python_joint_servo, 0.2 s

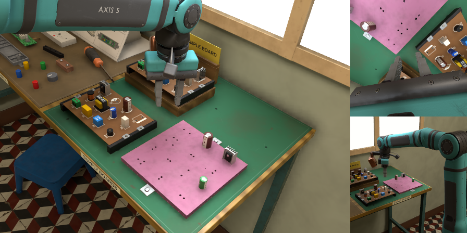R joints -4 3 104 0 73 -54, 672 49 82, 0 1 -100, -85 53 1, 35. Camera 219 -410 561, 56 53 -63, 73 -68 7
arm.servo_j([-0.077, 0.045, 1.813, 0.008, 1.282, -0.942])
arm.gripper.move(0.035)

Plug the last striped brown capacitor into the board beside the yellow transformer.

arm.servo_j([0.030, 0.069, 1.787, 0.003, 1.281, -1.388])
